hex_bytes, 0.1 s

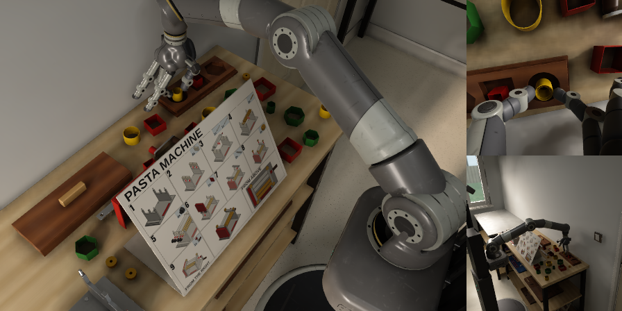R -124 865 913, -3 100 -2, -79 -4 -61, 29, tips 0 -27 176, 30 116 164, 0 25 178, -30 118 163. Base. Camera 915, 4 79 61, 100 -5 0

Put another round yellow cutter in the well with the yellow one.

800800800800800800D248007EE8068007EF81480080E8098007F4810800800800
